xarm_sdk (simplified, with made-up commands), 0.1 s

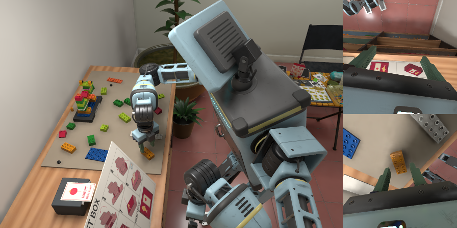R 415 -120 65, -1 0 -100, -89 -45 1, 47. L 341 297 204, 0 -1 -100, 49 87 0, 110. Base. Camera 515 627 963, -20 -71 -68, -97 26 1
right.set_servo_cartesian([415.0, -120.0, 65.2, 179.7, 0.3, -63.3])
right.set_gripper_position(366)
left.set_servo_cartesian([340.7, 297.1, 204.0, -179.8, 0.3, 150.8])
left.set_gripper_position(850)
base.move(0.0, 0.0, 0.0)

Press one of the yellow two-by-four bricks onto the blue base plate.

right.set_servo_cartesian([416.4, -116.1, 55.2, 179.8, 0.1, -59.9])
left.set_servo_cartesian([340.6, 296.8, 204.6, -179.8, 0.3, 150.9])
